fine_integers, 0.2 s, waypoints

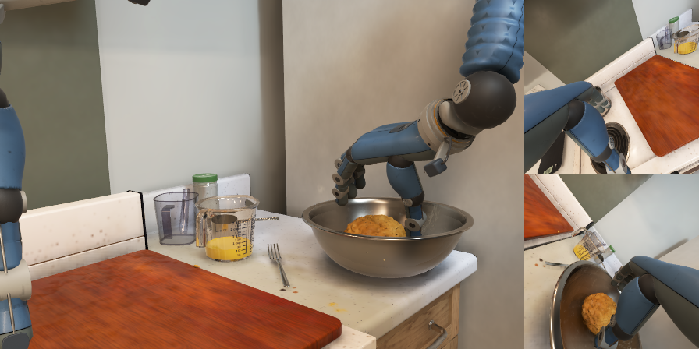R 695 -168 110, 29 -38 -88, 95 0 31, 130, tips 26 -3 198, 37 153 199, 7 153 200, -22 154 194. L 643 539 192, 0 0 -100, -100 0 0, 154, tips 26 17 196, 37 -167 198, 7 -168 200, -22 -169 194. Camera 201 644 345, 69 -70 -17, -72 -70 -3
69500,-16798,11027,19276,18198,-710,13024,2635,-327,19807,3693,15281,19948,707,15293,19953,-2193,15394,19369,64294,53924,19209,22195,-22187,4,15360,2643,1729,19639,3711,-16705,19850,702,-16767,19956,-2208,-16854,19367

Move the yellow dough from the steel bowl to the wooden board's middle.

69888,-17085,10146,19273,18195,-710,13000,2666,-304,19797,3688,15308,19943,709,15320,19953,-2199,15354,19368,64285,53941,19199,22205,-22198,3,15360,2643,1729,19638,3711,-16705,19850,702,-16767,19956,-2208,-16854,19367
